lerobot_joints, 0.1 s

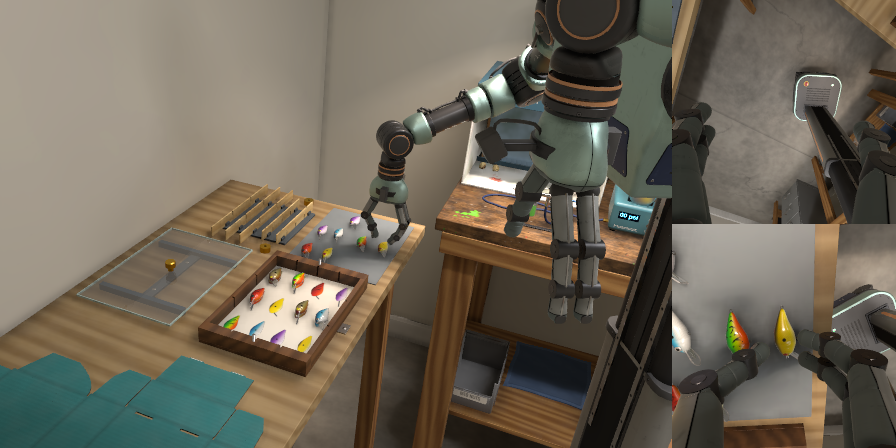R joints -28 55 98 52 -66 -145, 292 -486 45, 0 1 -100, -88 48 0, 26, tips 0 -22 146, 12 21 147, -12 21 147. L joints 11 117 140 -63 78 -46, 314 325 461, 0 0 -100, 0 -100 0, 126, tips 0 75 145, 12 -74 147, -12 -74 147. Torso joints 934. Base. Camera 576 833 763, -11 -88 -46, -99 9 7
{"right_j1.pos": -28.2, "right_j2.pos": 54.5, "right_j3.pos": 97.9, "right_j4.pos": 52.0, "right_j5.pos": -66.5, "right_j6.pos": -144.8, "right_grip.pos": 20, "right_thumb_x.pos": 0.0, "right_thumb_y.pos": -22.0, "right_thumb_z.pos": 145.6, "right_index_x.pos": 11.5, "right_index_y.pos": 20.8, "right_index_z.pos": 146.6, "right_middle_x.pos": -11.5, "right_middle_y.pos": 20.8, "right_middle_z.pos": 147.0, "left_j1.pos": 11.4, "left_j2.pos": 117.1, "left_j3.pos": 139.7, "left_j4.pos": -63.3, "left_j5.pos": 77.8, "left_j6.pos": -46.0, "left_grip.pos": 100, "left_thumb_x.pos": 0.0, "left_thumb_y.pos": 75.1, "left_thumb_z.pos": 145.4, "left_index_x.pos": 11.5, "left_index_y.pos": -74.1, "left_index_z.pos": 146.5, "left_middle_x.pos": -11.5, "left_middle_y.pos": -74.1, "left_middle_z.pos": 146.5, "t1.pos": 934.1, "forward.pos": 0.0, "left.pos": 0.0, "turn_left.pos": 0.0}

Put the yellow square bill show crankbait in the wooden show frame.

{"right_j1.pos": -28.0, "right_j2.pos": 54.0, "right_j3.pos": 97.6, "right_j4.pos": 51.4, "right_j5.pos": -66.7, "right_j6.pos": -144.8, "right_grip.pos": 20, "right_thumb_x.pos": 0.0, "right_thumb_y.pos": -22.1, "right_thumb_z.pos": 145.6, "right_index_x.pos": 11.5, "right_index_y.pos": 20.9, "right_index_z.pos": 146.6, "right_middle_x.pos": -11.5, "right_middle_y.pos": 20.9, "right_middle_z.pos": 146.9, "left_j1.pos": 11.3, "left_j2.pos": 117.2, "left_j3.pos": 139.7, "left_j4.pos": -63.2, "left_j5.pos": 77.6, "left_j6.pos": -46.0, "left_grip.pos": 100, "left_thumb_x.pos": 0.0, "left_thumb_y.pos": 75.1, "left_thumb_z.pos": 145.4, "left_index_x.pos": 11.5, "left_index_y.pos": -74.1, "left_index_z.pos": 146.5, "left_middle_x.pos": -11.5, "left_middle_y.pos": -74.1, "left_middle_z.pos": 146.5, "t1.pos": 934.2, "forward.pos": 0.0, "left.pos": -0.1, "turn_left.pos": 0.0}
